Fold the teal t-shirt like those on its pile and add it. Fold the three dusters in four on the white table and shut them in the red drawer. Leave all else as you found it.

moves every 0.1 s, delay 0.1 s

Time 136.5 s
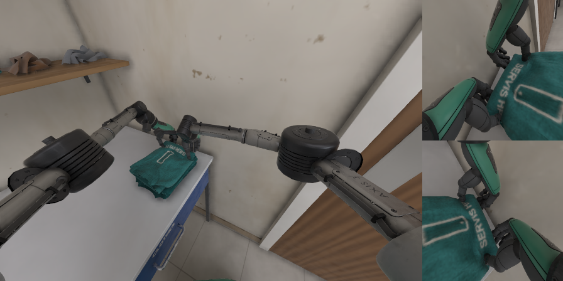C540 R473621366501599489492511599030t515522624i521567625m504567625r487568622l472569609e547555301 L443621383491599495413489452031t513479624i521433625m504433625r488433621l473431610e433555295 E497536

R500490499t501499500i500499500r500499500l500499500 L500489500t502496500m500501500r500504500l500504500e484502497
R500486500t501507499i500497499m500498499r500494500l500494500 L500486499t502490499i500503500m500502500r500505500l500505500e481502496
R499481500t501512498i500494498m500497499 L500482499t502486497i500505499m500503499e484498498
R500481500t501514498i499494498m500497499 L500482499t501490498m500503499r500503500l500503500e488497498
R500481500t500508499r500498500 L500482500t500497500r500503500l500503500e491495499
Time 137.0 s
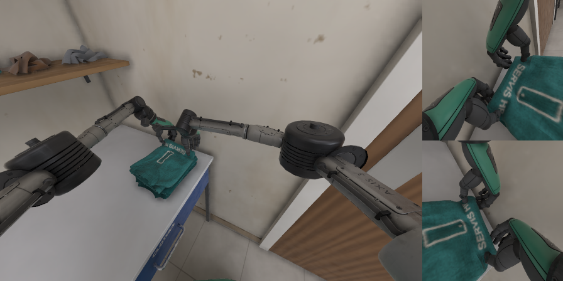C540 R473615365501599490492510599020t516529623i521563624m504565624r487563622l472565609e548553301 L443615383491599495413489452018t515469623i521436625m504435625r488437621l473435610e427555294 E497536

R501483500t500502500i500499500l500499500 L500483500t500501501i500500501m500501500
R499484497t500498501i500502501m500501501r500501500l500501500 L499484497t500503501i500498501m500499501r500499500l500499500
R497486493t499494502i500506502m500503501r500505500l500505500 L497485494t500505501i500496501m500497501r500494500l500494500
R494487487t499492502i500508502m500505501r500508500l500508500 L494486488t500507501i500495500m500495500r500491500l500492500
R492487481m500503500r500506500l500506500 L491487483t500505501i500497500m500497500r500494500
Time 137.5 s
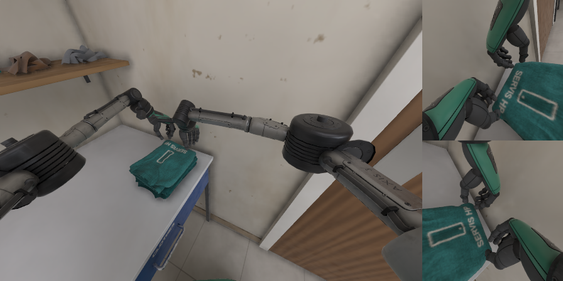C540 R472608364501599490492510599020t515530624i521565625m504566625r487565622l472567609e549549302 L442607381491599495413489452022t515471624i521434625m504434625r488436621l472434610e420554293 E497536

R490487476t500495500m500503500r500504500l500504500 L487487478t500504500i500497500m500497500r500496500l500496500
R489487472t500498500m500501500e502491501 L486488474t500503500i500498500m500498500r500498500l500497500
R488488469t500498500i500501499m500502500r500502500l500502500 L485488472i500498500
R488489469m500501500l500501500 L485489472
R492492479i500501500 L490492481r500499500
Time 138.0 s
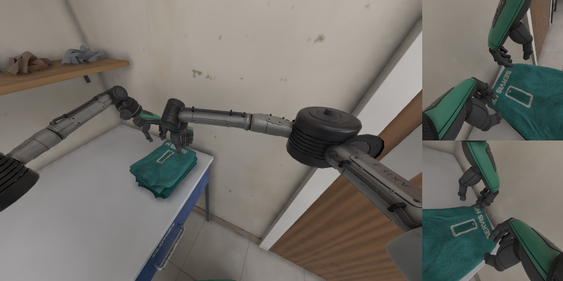C540 R467601351501600490492510599031t515524624i521569625m504570625r487571622l472573609e550546302 L436601369490599496413489452031t515476624i521430625m504430625r488430622l472427610e402556283 E497536

hold
hold
hold
hold
B500501502
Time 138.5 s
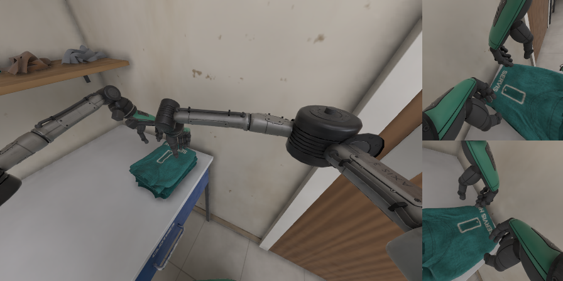C540 R466600347501599490492510599032t515524624i521570626m504570625r487571622l472573609e550545302 L434600366491599495413489452032t515477624i521430625m504430625r488429622l472427610e397556279 E497536

B498503508
B496505518
R499500499 B494508529
B493511539
B491514547
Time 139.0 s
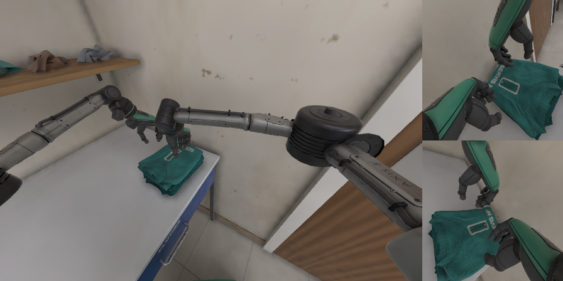C540 R465600347500599490492510599032t515524624i521570626m504570625r487571622l472573609e551545302 L434600366490599495413489452032t515477624i521430625m504430625r488429622l472427610e398556281 E497536

B489516556
B487518563
B486519571
B485521576
B484522581
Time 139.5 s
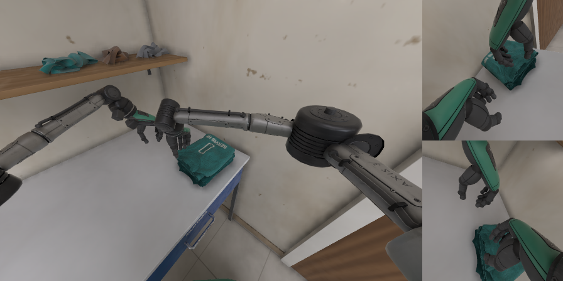C540 R466600347501599490492510599032t515524624i521570626m504570625r487571622l472573609e553545301 L434600366491599495413489452032t515477624i521430625m504430625r488429622l472427610e400556283 E497536

B482524584
B482524587
B482524589
B482524589
B482524588
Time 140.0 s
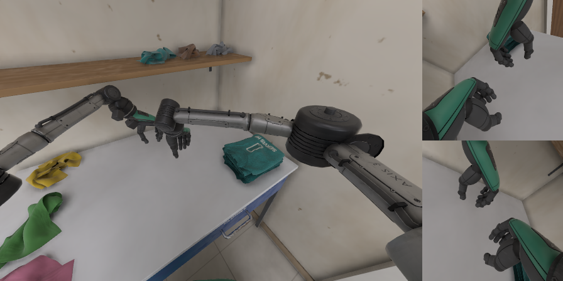C540 R466600347501599490492510599032t515524624i521570626m504570625r487571622l472573609e554545302 L434600366491599495413490452032t515477624i521430625m504430625r488429622l472427610e401556284 E497536

B482524585
B483523582
B484521577
B486519571
B487518564
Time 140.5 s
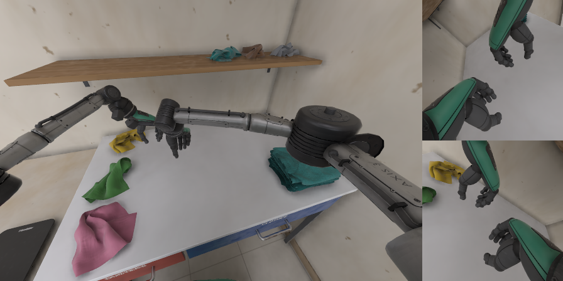C540 R466600347501599490492510599032t515524624i521570626m504570625r487571622l472573609e554545302 L435600366491599495413490452032t515477624i521430625m504430625r488429622l472427610e401556283 E497536

B489516557
B491514549
B493511540
B494509529
B496506519
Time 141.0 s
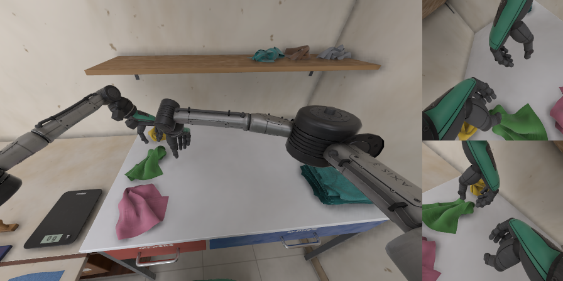C540 R466600347501599490492510599032t515524624i521570626m504570625r487571622l472573609e552545302 L435600366491599495413490452032t515477624i521430625m504430625r488429622l472427610e399556281 E497536

B498503509
hold
hold
hold
hold
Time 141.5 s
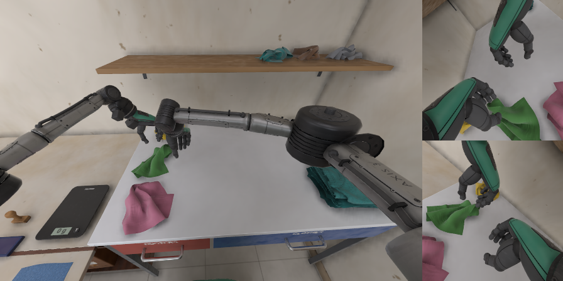C540 R466600347501599490492510599032t515524624i521570626m504570625r487571622l472573609e550545302 L434600366491599495413490452032t515477624i521430625m504430625r488429622l472427610e397556279 E497536

hold
E504504
E517520
E532538
E538545
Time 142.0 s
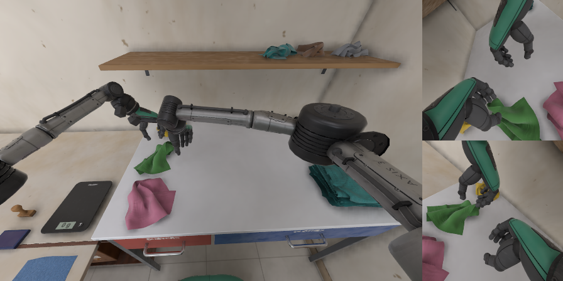C542 R469599348500599490495510599032t515524624i521570626m504570625r487571622l472573609e552545301 L438599368491599495411490455032t515477624i521430625m504430625r488429622l472427610e399555283 E499537

E530535
hold
hold
hold
hold
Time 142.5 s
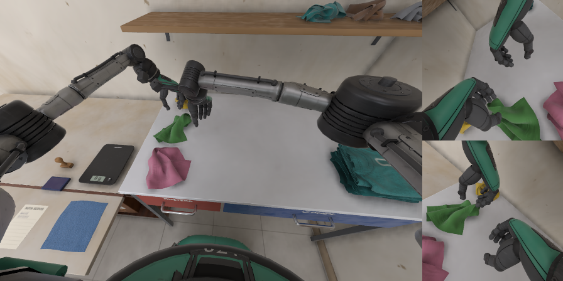C550 R484596352499599490507510599032t515524624i521570626m504570625r487571622l472573609e561541295 L456596375490599497407490466032t515477624i521430625m504430625r488429622l472427610e407552295 E506546

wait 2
R500502493501493500500
R499504487502485500500
R500506483502481501500
R500506484502480501500
R499507484502481501500
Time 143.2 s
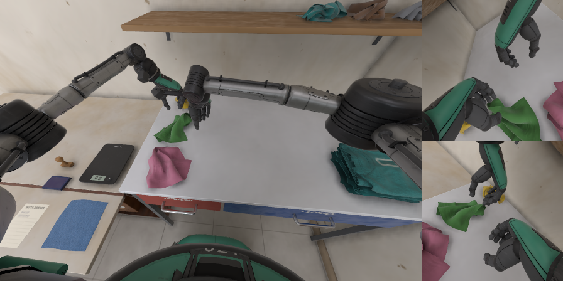C550 R484597348500600492491508599032t515524624i521570626m504570625r487571622l472573609e566543294 L456596375490599497407490466032t515477624i521430625m504430625r488429622l472427610e407552295 E506546

R498507485502481501500t500499500i500501500l500501500
R498507485502481501500
R499507486502481501500e515501496
R500507486502481501500
R500507487501481501500m500501500
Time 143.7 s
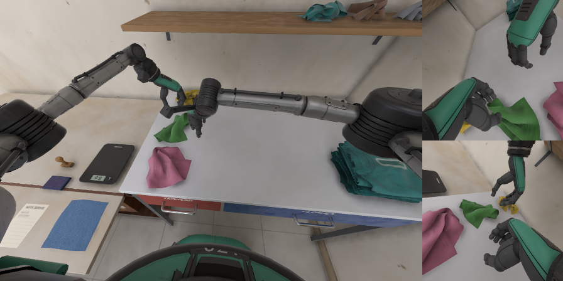C550 R483601341501600496459504591033t515523624i521571626m504570625r487571622l472574609e574545292 L456596375490599497407490466032t515477624i521430625m504430625r488429622l472427610e407552295 E506546

R499508488501481501500
R499508489502481500500
R499508490502481500500
R500509491502481501500
R499509492501482501500
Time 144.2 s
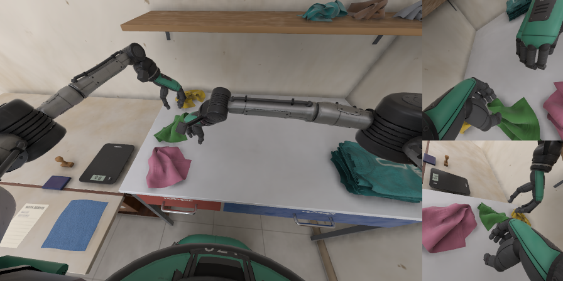C550 R483605335501600499431501573033t515523624i521571626m504571625r487571622l472574609e580546290 L456596375490599497407490466032t515477624i521430625m504430625r488429622l472427610e407552295 E506546

R499509492500483500500
R497508493500484500500
R496509494500485500500e499501500
R495510494500485500500e496502501
R494510494500484500500e495504501
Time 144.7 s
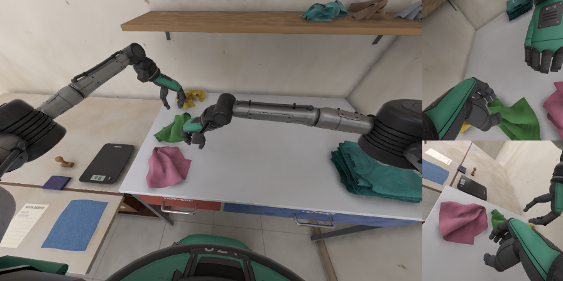C550 R482609331500600500413500549033t515523624i521571626m504571625r487571622l472574609e581548289 L456596375490599497407490466032t515477624i521430625m504430625r488429622l472427610e407552295 E506546

R493511494500484500500e493507501
R493510494500484500500
R492510495500485500500
R491511495500485500500
R490511496500484500500
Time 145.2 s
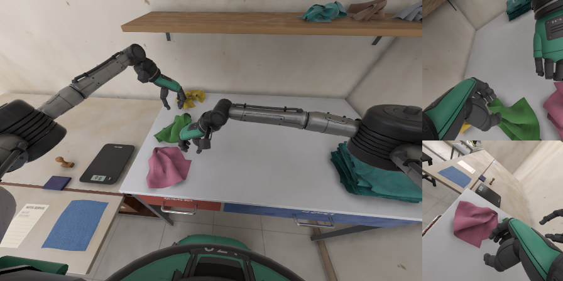C550 R478615329500600500403500524033t515523624i521571626m504571625r487571622l472574609e578552290 L456596375490599497407489466032t515477624i521430625m504430625r488429622l472427610e407552296 E506546

R490511496500484500500
R490512497500484500500
R490512498500485500500
R489512499500485500500
R489511499500485500500
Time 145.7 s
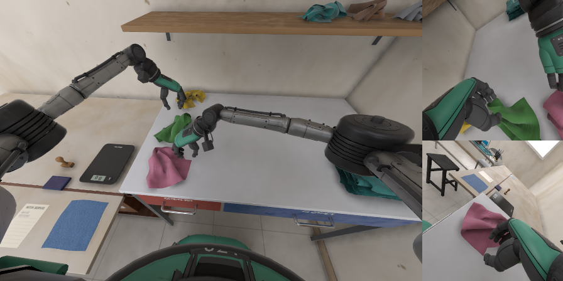C550 R473621327500600500400500497033t515523624i521571626m504571625r487571622l472574609e570558290 L456596375490599497407489466032t515477624i521430625m504430625r488429622l472427610e407552296 E506546

R493507499500490500500
hold
R500500500
hold
hold
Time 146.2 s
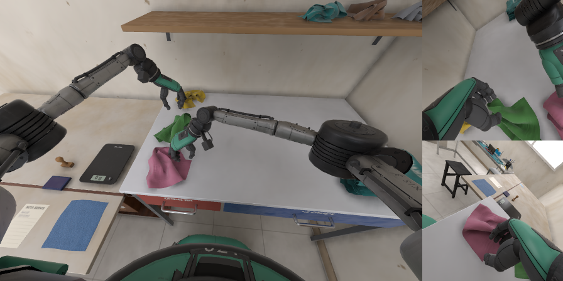C550 R470624327500600500401500483033t515523624i521571626m504571625r487571622l472574609e564561291 L456596375490599497407490466032t515477624i521430625m504430625r488429622l472427610e407552296 E506546

hold
hold
R501499501
hold
hold
hold
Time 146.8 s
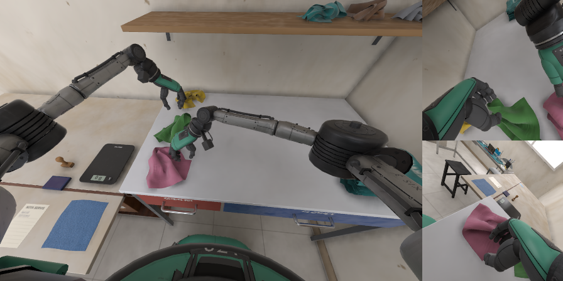C550 R470624327500600500401500483033t515523624i521571626m504571625r487571622l472574609e564561291 L456596375490599497407490466032t515477624i521430625m504430625r488429622l472427610e407552296 E506546

R501507500
R502513500i500499500m500499500
R503517499500499499500
R503515499l500499500e499503499
R503513500
R502510501t500501500r500499500
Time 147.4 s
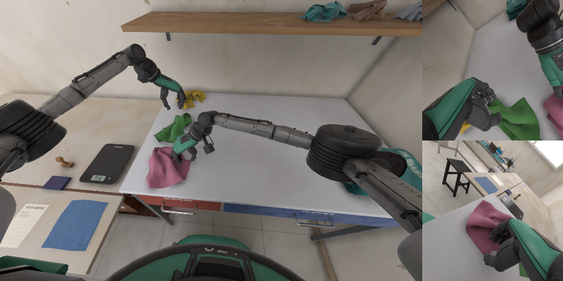C550 R471630327501600500402500482032t515523624i521570626m504571625r487571622l472573609e563563290 L456596375490599497407490466032t515477624i521430625m504430625r488429622l472427610e407552296 E506546

R502508500
R502507500i500499500
R501505500500499500500m500499500
R500503500
hold
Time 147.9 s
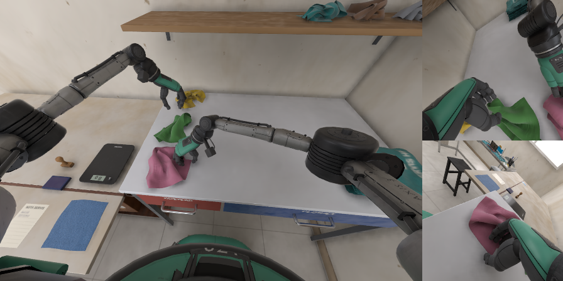C550 R472634327500600500402500482031t515524624i521570626m504570625r487570622l472573609e563565289 L456596375490599497407490466032t515477624i521430625m504430625r488429622l472427610e407552296 E506546

R501502499500500500500
Rt500502500i500499500m500499501r500499500l500498500
Rt501504499i500497499m500500501r500494500l500493500
R501502500t500501500i500499500m500499501r500499500l500499500
Rt500502500i500499500r500496500l500496500
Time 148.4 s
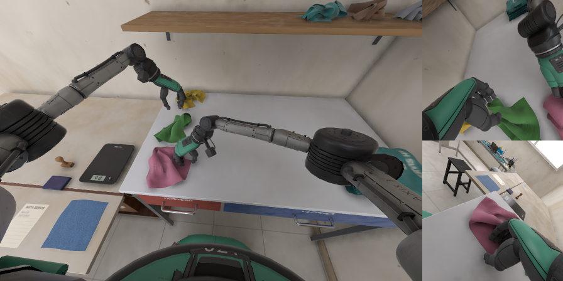C550 R472634327500600500402500481028t515525624i521568625m504569625r487569622l472570609e563565289 L456596375490599497407490466032t515477624i521430625m504430625r488429622l472427610e407552296 E506546

Rt500505499i500497500m500499500r500497500l500497500
Rt500501500i500499500r500499500l500499500
Rt500504499i500497499m500498500r500497500l501497500
Rt500499501i501500500m500499501r500501500l501502500
Rt500501500i500499500m500501501r500497500l500498500
Rt501506499i500497500m500500501l500498500
Rt500501500i500501500m500501501r500499500l500499500
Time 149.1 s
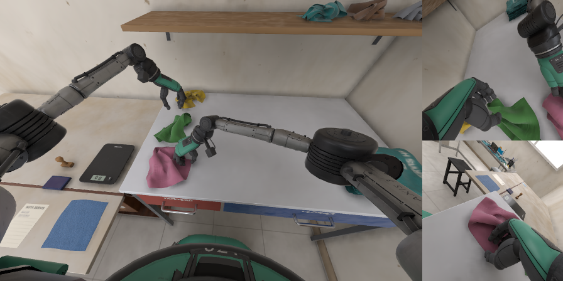C550 R472634327500600500402500481022t515529624i521565625m504566625r487564622l473567609e563565289 L456596375490599497407490466032t515477624i521430625m504430625r488429622l472427610e407552296 E506546

Rt500504499i500499499m500499500r500498500l500498500
Rt499497501i500501501m500501501r500501500l500501500
Rt500504499i500497500m500499500r500498500l500498500
Rt501511497i500493499m500498500
Rt502519494i500489497m500495499l500498500
Rt501514495i500492497r500499500l500498500
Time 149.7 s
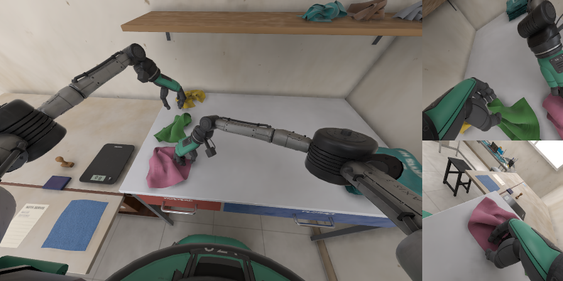C550 R472634327500600500402500481012t515535623i521561625m504565624r487561622l472563609e563565289 L456596375490599497407490466032t515477624i521430625m504430625r488429622l472427610e407552296 E506546

Rt501508497i500495498m500497499r500498500l500498500
Rt499487505i500505502m500502502r500501500l500501500
Rt499487505i500506502m500504502r500499500l500499500
Rt499494503i500502501m500502502r500498500l500498500
Rt499496501i500501501r500500499l500501500
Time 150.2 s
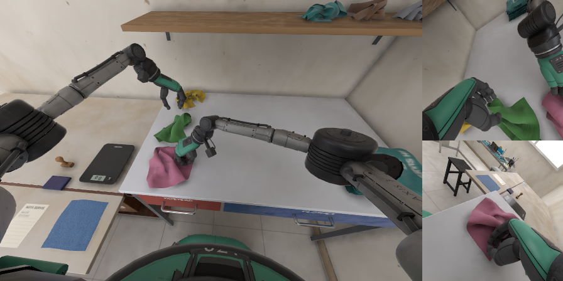C550 R472634327500600500402500481007t516538623i521559624m504561624r487560622l472562609e563565289 L456596375490599497407490466032t515477624i521430625m504430625r488429622l472427610e407552296 E506546

Rt500499500i500501500m500502501r500498500l500499500
Rt500503499i500499500m500501501l500499500
Rt501508498i500497499m500500501
Rt501513496i499494498m500499500
Rt501514495i499493498m500498500
Rt501514494i499493497m500497499r500499500l500499500
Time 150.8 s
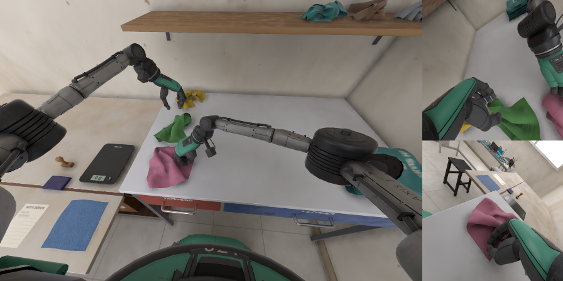C550 R472634327500600500402500481000t516544622i521556624m504561624r487558622l472560609e563565289 L456596375490599497407490466032t515477624i521430625m504430625r488429622l472427610e407552296 E506546

Rt502511495m500497499
Rt500489504i501501501m500499502r500500499l501500500
Rt501494503m500503502r500499500l500499500
Rt501503499i500497499m500501500
Rt500496502i500502501m500502502r500501500l499500500
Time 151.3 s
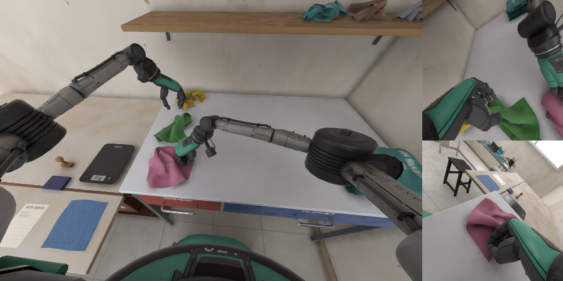C550 R472634327500600500402500481000t515542623i521557624m504557624r487557621l473559609e563565289 L456596375490599497407490466032t515477624i521430625m504430625r488429622l472427610e407552296 E506546

Rt500501500i500499500m500500501r500498500l500498500
Rt501505498i500497499m500499500
Rt501511496i500494498m500498500r500497500l501497500
Rt501509497i500496499
Rt502514493i499492497m500497499
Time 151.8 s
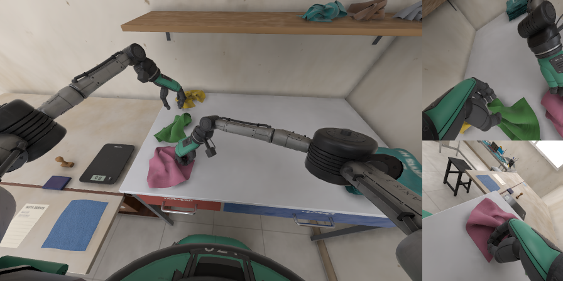C550 R472634327500600500402500481000t515546622i521555624m504556623r487554622l472556609e563565289 L456596375490599497407490466032t515477624i521430625m504430625r488429622l472427610e407552296 E506546

Rt503521489i499488495m500495498
Rt500494503i500501501m500501502r500497500l500498500
Rt500495504i500498501m500499502r500495500l500495500
Rt500497503m500498502r500495500
Rt500502501i500496500m500497501r500496500l500495500
Rt500504500i500495500m500496501
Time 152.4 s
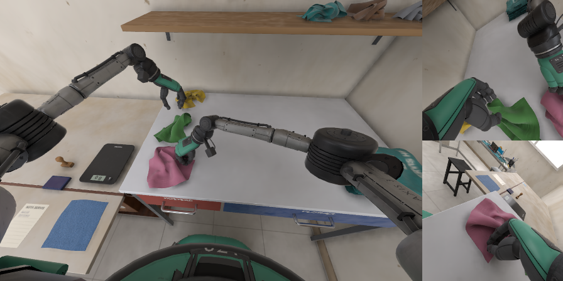C550 R472634327500600500402500481000t515544624i521555626m504553625r487549622l473551609e563565289 L456596375490599497407490466032t515477624i521430625m504430625r488429622l472427610e407552296 E506546

Ri500494500m500496501
Ri500493498m500495500
Rt502512496i499493497m500499499
Rt503525490i499487495m500497497
Rt505535484i498482492m500494496
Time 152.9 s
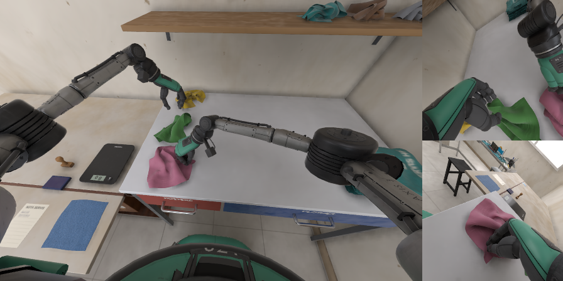C550 R472634327500600500402500481000t514544625i521552626m504549625r487547622l472549609e563565289 L456596375490599497407490466032t515477624i521430625m504430625r488429622l472427610e407552296 E506546

Rt505534483i498481491
Rt505531484
Rm502493496
Ri499480491
hold
